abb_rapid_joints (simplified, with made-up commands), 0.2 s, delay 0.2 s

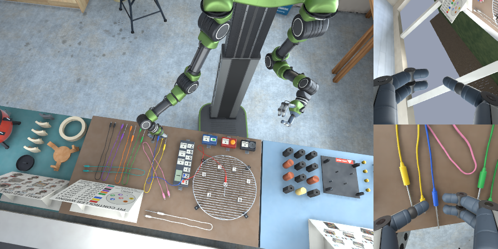R joints 51 19 59 27 -102 48, 394 -546 886, -1 -7 -100, -17 -98 7, 23, tips 0 -20 130, 12 20 131, -12 19 130. L joints 14 -21 145 39 -69 -78, 459 117 1336, 61 -78 13, 56 31 -76, 23, tips 0 21 129, 12 -20 131, -12 -20 131. Torso joints 823. Base. Camera 970 -329 2389, -41 -1 -91, -2 100 0
T_ROB_R: MoveAbsJ [51.2,19.2,58.6,26.7,-102.2,48.4], v10, fine, tool0;
T_ROB_R: g_MoveTo 22.6;
T_ROB_R: Set_thumb [0.0,-20.2,129.5];
T_ROB_R: Set_index [11.5,19.6,130.7];
T_ROB_R: Set_middle [-11.5,19.3,130.3];
T_ROB_L: MoveAbsJ [14.1,-20.6,144.7,39.3,-68.6,-78.1], v10, fine, tool0;
T_ROB_L: g_MoveTo 23.2;
T_ROB_L: Set_thumb [0.0,20.7,129.4];
T_ROB_L: Set_index [11.5,-19.6,130.6];
T_ROB_L: Set_middle [-11.5,-19.6,130.6];
Set_torso [823.2];
Set_base [0.0,0.0,0.0];

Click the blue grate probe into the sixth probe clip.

T_ROB_R: MoveAbsJ [51.0,22.5,47.9,26.1,-95.8,44.9], v300, fine, tool0;
T_ROB_R: g_MoveTo 22.7;
T_ROB_R: Set_thumb [0.0,-20.5,129.3];
T_ROB_R: Set_index [11.5,19.9,130.9];
T_ROB_R: Set_middle [-11.5,19.4,130.3];
T_ROB_L: MoveAbsJ [14.1,-20.6,144.7,39.3,-68.7,-78.0], v10, fine, tool0;
T_ROB_L: g_MoveTo 23.0;
T_ROB_L: Set_thumb [0.0,21.2,129.5];
T_ROB_L: Set_index [11.5,-20.2,130.9];
T_ROB_L: Set_middle [-11.5,-20.0,130.2];
